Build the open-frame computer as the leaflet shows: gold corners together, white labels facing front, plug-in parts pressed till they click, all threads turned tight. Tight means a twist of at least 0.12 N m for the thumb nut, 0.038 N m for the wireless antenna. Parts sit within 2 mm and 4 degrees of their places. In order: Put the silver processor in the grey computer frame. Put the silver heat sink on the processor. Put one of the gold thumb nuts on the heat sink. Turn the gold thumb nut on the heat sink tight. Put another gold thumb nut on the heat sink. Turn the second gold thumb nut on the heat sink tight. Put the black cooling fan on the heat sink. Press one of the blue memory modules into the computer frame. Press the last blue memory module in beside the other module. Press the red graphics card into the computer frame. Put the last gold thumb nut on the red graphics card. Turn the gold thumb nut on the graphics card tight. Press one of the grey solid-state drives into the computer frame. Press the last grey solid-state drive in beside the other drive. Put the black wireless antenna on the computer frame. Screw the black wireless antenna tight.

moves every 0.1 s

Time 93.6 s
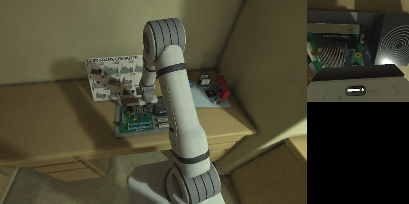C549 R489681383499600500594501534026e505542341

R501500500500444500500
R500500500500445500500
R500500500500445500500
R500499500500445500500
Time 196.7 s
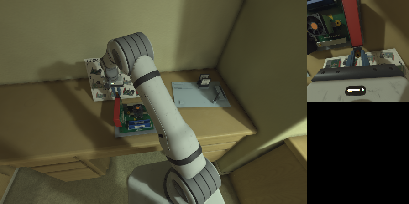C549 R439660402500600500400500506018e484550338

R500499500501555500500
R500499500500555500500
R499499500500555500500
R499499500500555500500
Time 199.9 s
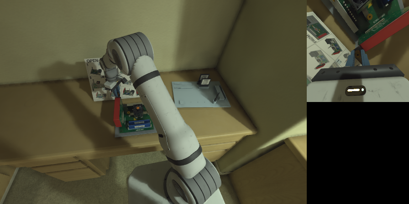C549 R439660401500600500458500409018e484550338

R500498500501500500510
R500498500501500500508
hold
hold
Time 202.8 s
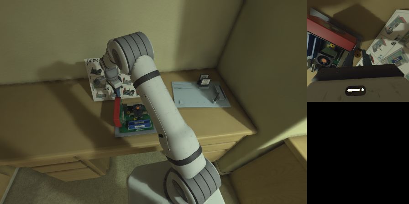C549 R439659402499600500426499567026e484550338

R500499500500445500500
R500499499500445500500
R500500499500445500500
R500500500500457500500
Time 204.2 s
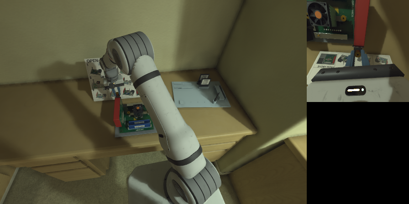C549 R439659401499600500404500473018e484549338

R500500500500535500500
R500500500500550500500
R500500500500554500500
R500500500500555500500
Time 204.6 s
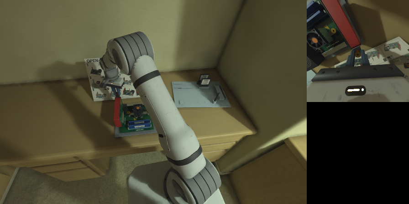C549 R439659401500600500407500536018e484549338

R500500500500556500500
R500500500500555500500
R500500500500555500500
R500500500500556500500
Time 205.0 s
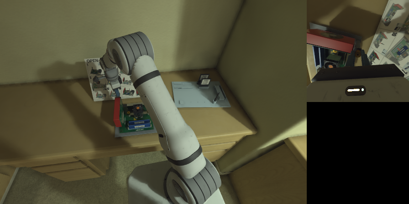C549 R439659401499600500464500593018e484549338

R500500500500556500500
R500500500501555500500
R500500500501555500500
R500500500500555500500
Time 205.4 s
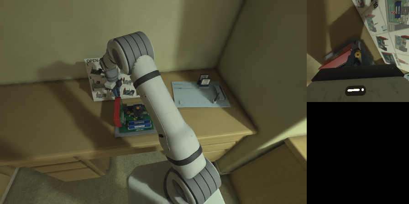C549 R439659401499600501545500589018e484549338

R500500500500555500500
R500500500500556500500
R500500500500556500500
R500500500500555500500
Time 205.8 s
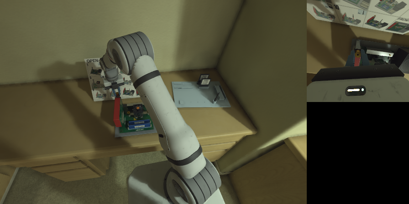C549 R439659401499600500596500526018e484549338

R500500500500555500500
R500500500500555500500
R500500500500556500500
R500500500500556500500
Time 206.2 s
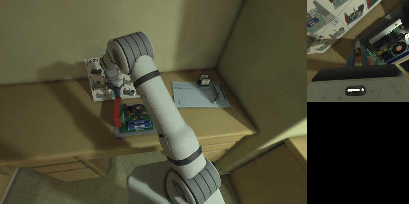C549 R439659401499600500584500446018e484549338

R500500500500555500500
R500500500500555500500
R500500500500555500500
R500500500500556500500
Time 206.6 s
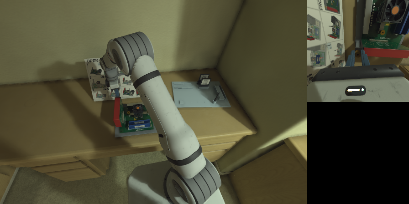C549 R439659401499600500517500402018e484550338

R500500500500556500500
R500500500500543500500
R500499500500520500500
R500499500500505500500
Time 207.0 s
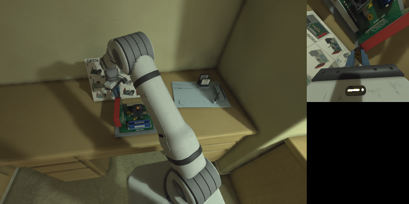C549 R439659401499600500459499409018e484549338

hold
hold
R500499500500500500510
R500499500500500500508
hold
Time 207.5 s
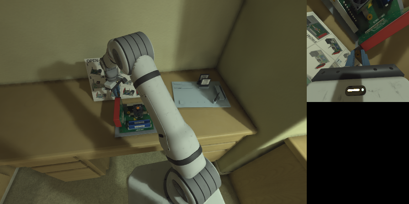C549 R439659401499600500458499409023e484550338

hold
hold
hold
R500500500500488500500
R500500500500466500500
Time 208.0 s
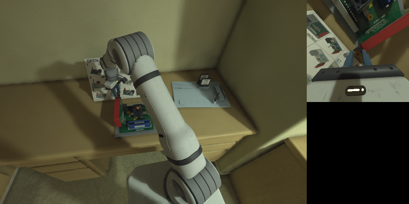C549 R439659402499600500465499406026e484549338

R500500500500450500500
R500500499500445500500
R500500499500444500500
R500500500500444500500
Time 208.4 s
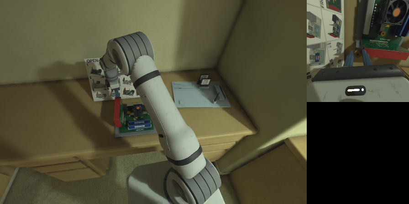C549 R439659401500600500542500409026e484549338

R500500500500445500500
R500500500500445500500
R500499500500445500500
R500499500500445500500
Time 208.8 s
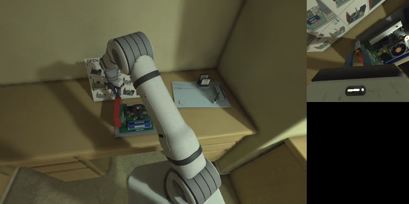C549 R439659401499600500595501470026e484549338

R501500500499445500500
R501500500499444500500
R500500500500444500500
R500500500500445500500
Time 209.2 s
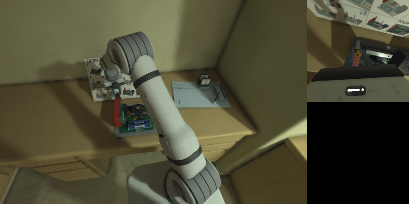C549 R439659402499600500586501550026e484549338

R500500499500445500500
R500500500500445500500
R500499500500445500500
R500499500500444500500
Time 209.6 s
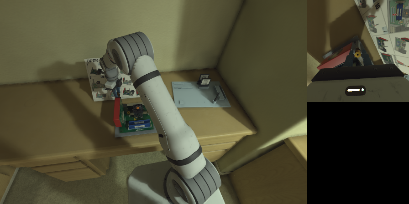C549 R439659402499600500521500598026e484550338

R500500500500444500500
R500500500500445500500
R500500499500445500500
R500500499500445500500
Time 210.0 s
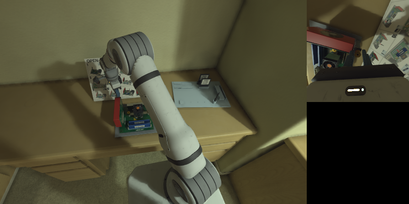C549 R439659401500600500442500581026e484549338

R500499500500445500500
R500499500500445500500
R500500500500444500500
R500500500500444500500
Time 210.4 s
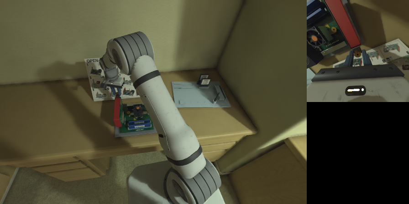C549 R439659401500600500401500511026e484549338

R500500500500457500500
R500500500500480500500
R500500500500495500500
hold
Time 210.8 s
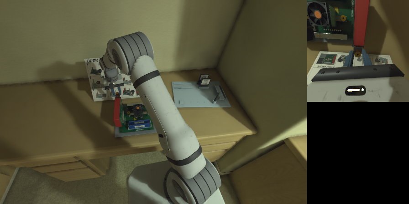C549 R439659401500600500404500472026e484550338

R500499500500500500488
hold
hold
hold
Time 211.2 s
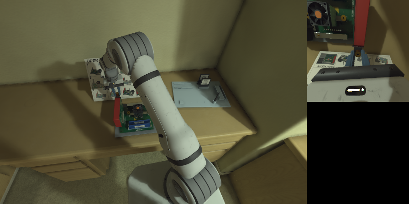C549 R439659402500600500404500472019e484549338

R500500499
hold
R500500499500513500500
R500500499500535500500
R500500499500550500500
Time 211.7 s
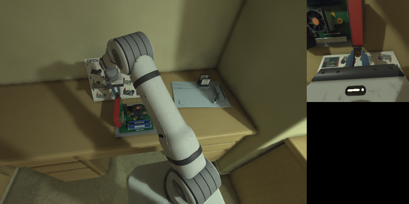C549 R439659401500600500400500496018e484549338

R500500499500555500500
R500500499500555500500
R500500499500555500500
R500500500500556500500
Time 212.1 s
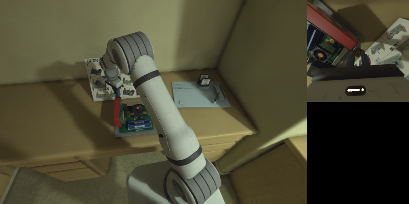C549 R439659401500600500429500570018e484549338

R499500500500556500500
R499500500500555500500
R499500500501555500500
R499500500501555500500
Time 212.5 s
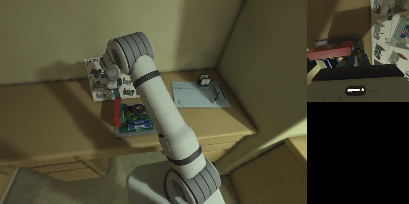C549 R439659401500600500504500600018e484550338

R499500500500555500500
R499500500500555500500
R499500500501555500500
R499500500501555500500
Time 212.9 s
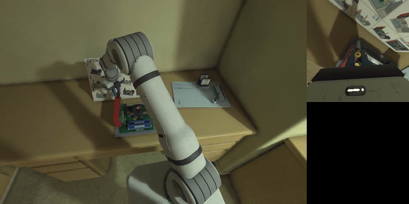C549 R439659401500600500576500565018e484550338

R500500500500555500500
R500500500500555500500
R500500500501555500500
R500500500501556500500
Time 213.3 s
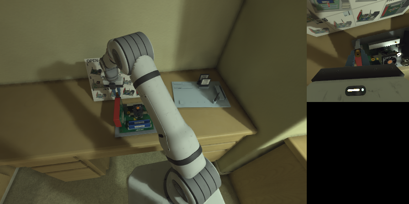C549 R439659401500600500599500488018e484549338

R500500500500556500500
R500500500500555500500
R500500500500555500500
R500500500501556500500
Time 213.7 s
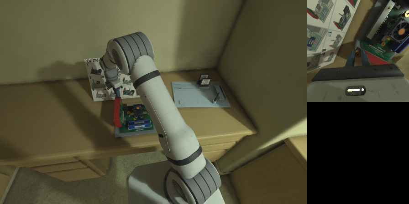C549 R439659401499600500558500419019e484550338

R500500500501556500500
R500499500500543500500
R500499500500521500500
hold
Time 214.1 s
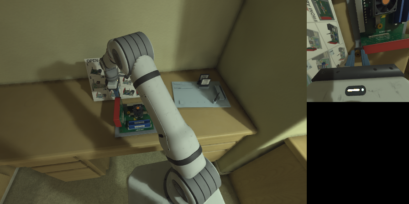C549 R439659401500600500502500400018e484549338

hold
R500500500500519500500
R500500500500535500500
R500500500500527500500
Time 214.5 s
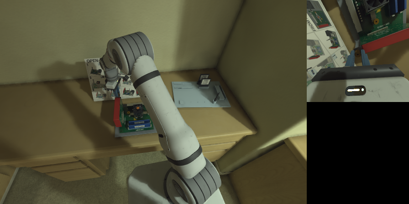C549 R439659401500600500476500403019e484550338

hold
hold
hold
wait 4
R500501500500501500510
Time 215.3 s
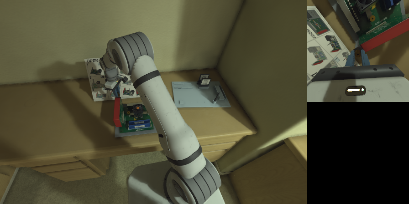C549 R439659401500600500468500405019e484550338

R500501500500501500508
R500500500
hold
hold
hold
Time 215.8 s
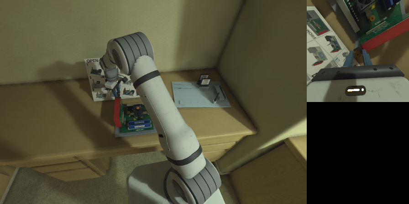C549 R439659401500600500467500406027e484550338

R500489500
R502478500500499500500
R512472504500495500500
R523472508500491499500
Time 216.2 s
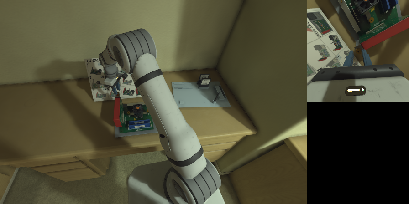C549 R441652402500600500470500405027e486546336

R534479512499487499500
R542485515499483499540
R547490517500481498540
R549492518500481498540
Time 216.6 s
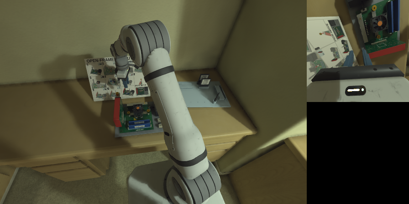C549 R458645408501600500493500400030e495541337

R551494519500482498540
R552496520500483498540
R552497519500483498534
R552498519500483498500
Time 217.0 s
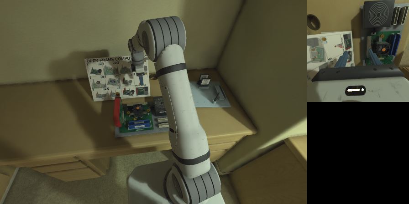C549 R480643417504600501520500402066e506540340

R552498519500483499500
R552500519500483499500
R551500519501483498500
R551501519501484498500
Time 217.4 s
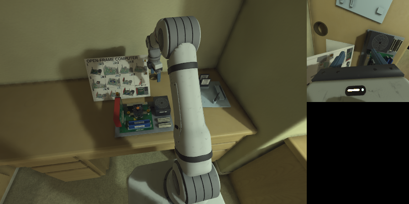C549 R503642425505600502545500410082e516541343

R552501519501484499500
R552502519501484499500
R551503520501484499500
R551503519501483498500
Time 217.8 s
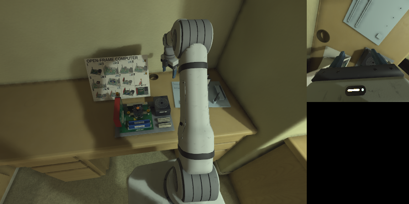C549 R526643434505600505565500424082e526545348

R552504519501483498500
R552504519501484499500
R551506519501484499500
R551506520501483499500
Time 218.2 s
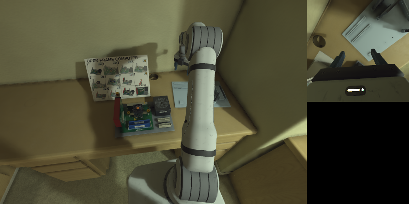C549 R548645443506600508582500443082e537551353

R550507519501483499500
R551508519502483499500
R551509519502483499500
R550510519502482500500
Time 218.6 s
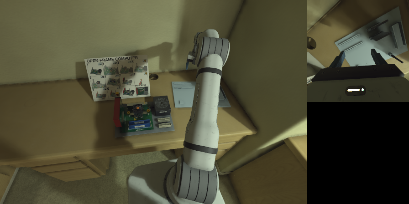C549 R570649451504599511594500466082e548563358

R547512519502482500500
R545514517502482499500
R539516514502483499500
R532517512501485500500
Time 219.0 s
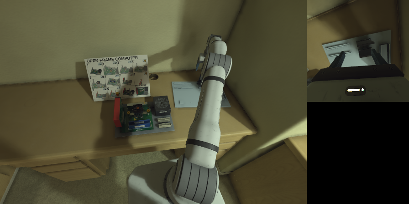C549 R590655459501599514600500492082e560581363

R521517509501491500500
R512516505501496500500
R505508502
hold
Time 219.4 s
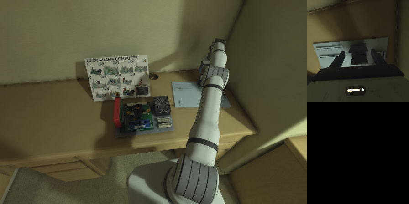C549 R596661461499599515600500501082e564595365

hold
hold
hold
hold
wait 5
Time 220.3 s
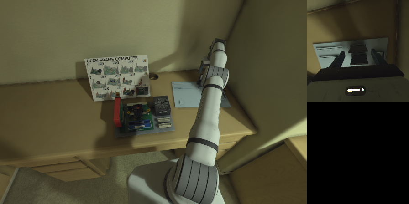C549 R596661461499599515600500501082e564595365

R500509499
R499519498
R499522499
R500520500
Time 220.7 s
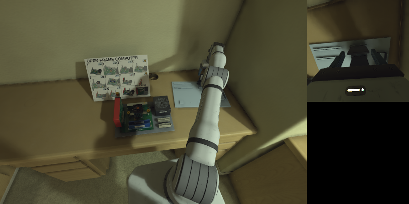C549 R596667461499599515600500501082e564596366

R500515500
R500509500
R500504500
hold
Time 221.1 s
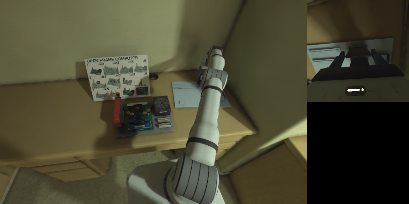C549 R596672461499599515600500501082e564599366

hold
R500499499500500500460
R500499499500500500460
R500499500500500500460
